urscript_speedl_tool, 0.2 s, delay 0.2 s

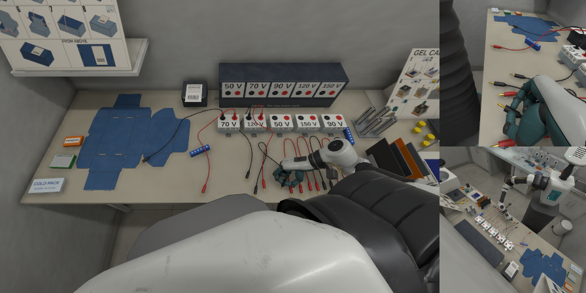R 233 674 221, -22 88 -42, -89 -1 45, 1, tips 19 34 107, 19 54 108, 7 46 62, -10 43 56, -23 43 51. Base. Head -20 60. Camera 714, 0 87 49, 100 0 0

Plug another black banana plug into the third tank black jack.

speedl(in_tool([-0.001, -0.004, 0.000, 0.00, 0.00, 0.00]), a=5)
rq_move(255)
set_thumb([0.000, 0.000, 0.000])
set_index([0.000, 0.000, 0.000])
set_middle([0.000, 0.000, 0.000])
set_ring([0.000, 0.000, 0.000])
set_little([0.000, 0.000, 0.000])
set_base([-0.027, -0.083, 0.00])
set_head([0.00, 0.00])
